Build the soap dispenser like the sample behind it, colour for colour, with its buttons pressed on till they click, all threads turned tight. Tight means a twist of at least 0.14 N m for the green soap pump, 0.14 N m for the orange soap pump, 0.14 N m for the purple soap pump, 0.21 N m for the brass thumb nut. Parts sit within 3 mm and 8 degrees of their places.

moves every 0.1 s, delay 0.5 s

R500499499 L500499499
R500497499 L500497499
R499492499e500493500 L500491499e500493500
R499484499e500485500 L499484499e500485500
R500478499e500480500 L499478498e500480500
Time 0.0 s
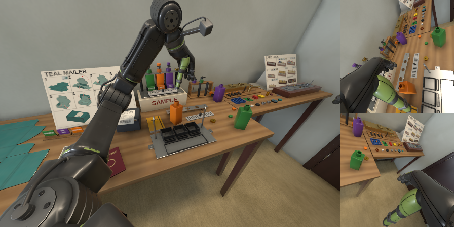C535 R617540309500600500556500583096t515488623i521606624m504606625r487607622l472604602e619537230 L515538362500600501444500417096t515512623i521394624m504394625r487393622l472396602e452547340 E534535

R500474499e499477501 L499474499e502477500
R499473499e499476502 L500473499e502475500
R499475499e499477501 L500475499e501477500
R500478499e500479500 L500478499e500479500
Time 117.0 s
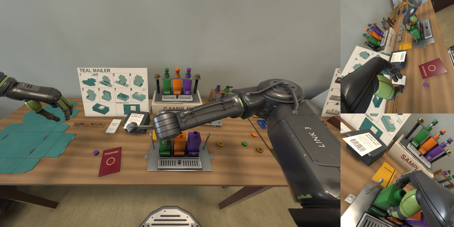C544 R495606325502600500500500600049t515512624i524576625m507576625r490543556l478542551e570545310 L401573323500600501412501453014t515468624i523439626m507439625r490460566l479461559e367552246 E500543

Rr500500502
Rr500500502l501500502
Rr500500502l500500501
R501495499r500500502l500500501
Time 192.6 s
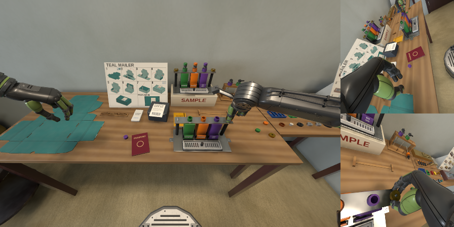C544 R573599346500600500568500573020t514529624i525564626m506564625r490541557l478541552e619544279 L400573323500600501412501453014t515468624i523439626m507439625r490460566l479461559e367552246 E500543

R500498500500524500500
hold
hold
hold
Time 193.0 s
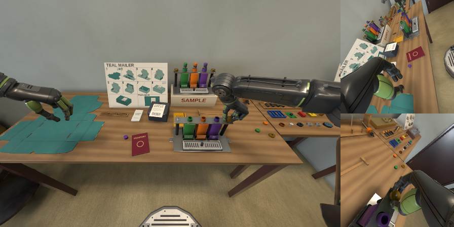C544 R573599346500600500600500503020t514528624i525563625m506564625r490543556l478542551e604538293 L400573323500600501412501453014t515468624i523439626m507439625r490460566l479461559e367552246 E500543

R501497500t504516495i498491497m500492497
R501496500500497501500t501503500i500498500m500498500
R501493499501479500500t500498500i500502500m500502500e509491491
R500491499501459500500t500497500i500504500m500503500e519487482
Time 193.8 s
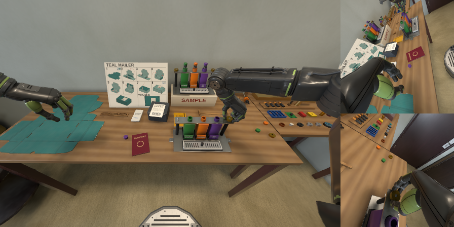C544 R573598346500600500598500478022t514527624i525564626m506566626r490543556l478542551e596532297 L400573323500600501412501453014t515468624i523439626m507439625r490460566l479461559e367552246 E500543

R501500499500449500500r500498505l500500503e534513464
R501500499500450500500r500500504l500500503
R501499499500451501500r500501503l500500502e525515466
R501499499500453501500r500500502
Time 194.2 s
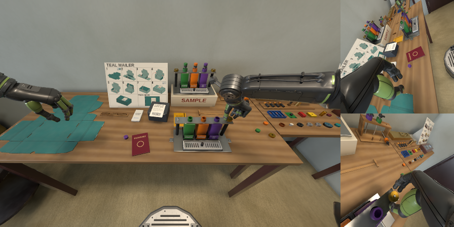C544 R573596346500600500586500550036t514521624i524572625m506572625r490543558l478541553e606528288 L401573323500600501412501453014t515468624i523439626m507439625r490460566l479461559e367552246 E500543

R501499499500457501500
R502499499500462500500r500499501l501500501
R502499500501464500500r500500501
R501499500501463501500r500500501l501499501
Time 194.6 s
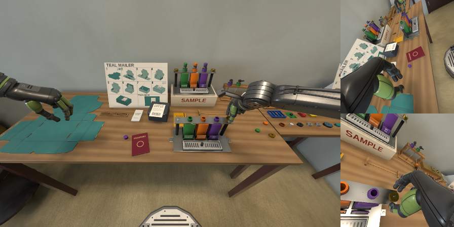C544 R573597346501600500527500596036t515521624i524572626m506572625r490541564l478540557e620534273 L400573323500600501412501453014t515468624i523439626m507439625r490460566l479461559e367552246 E500543

R501500500500463500500e500514506
R501500500500462500500e497518513
R500500499500458500500e494521518
R500499499501455500500
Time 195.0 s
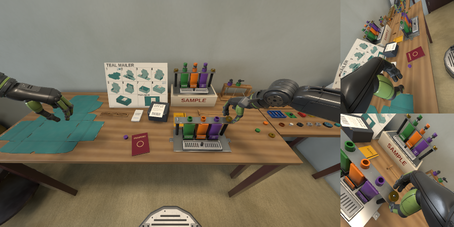C544 R573596346501600500472500596036t515521624i524572626m506572625r490540565l478540559e627539263 L400573323500600501412501453014t515468624i523439626m507439625r490460566l479461559e367552246 E500543

R500501499500452500500
R500501500500453500500
R500501499501470500500
R500500499501489500500
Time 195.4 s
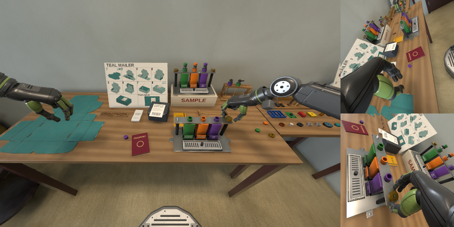C544 R573597346500600500420500560035t515521624i524572626m506572625r490540566l479539560e627545265 L400573323500600501412501453014t515468624i523439626m507439625r490460566l479461559e367552246 E500543

R501499498
hold
hold
hold
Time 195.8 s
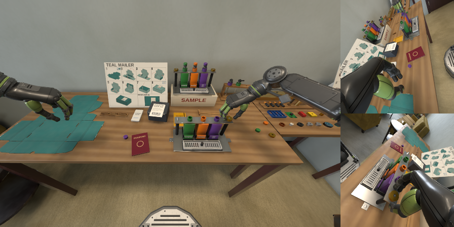C544 R573597346499600500400499498035t515521624i524572626m506572625r490540566l479539560e620550278 L400573323500600501412500453014t515468624i523439626m507439625r490460566l479461559e367552246 E500543

R500502500499500499500t500504500i500494500m500495500
R501505501
Rt500504500i500494500m500495500
Rt500504500i500494500m500495500
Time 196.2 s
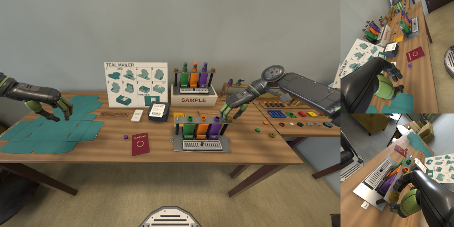C544 R573597346500600501400500493035t515521624i524572626m506572625r490540566l479539560e618550280 L400573323500600501412501453014t515468624i523439626m507439625r490460566l479461559e367552246 E500543

Ri500499500m500495500
R501499499500504500500t500499500m500495500
R501500499500522500500t501509498i499493498m500496498r500500499l500500499e512496483
R501500498500540500500t502518495i498488497m500493496r500500497l500500497
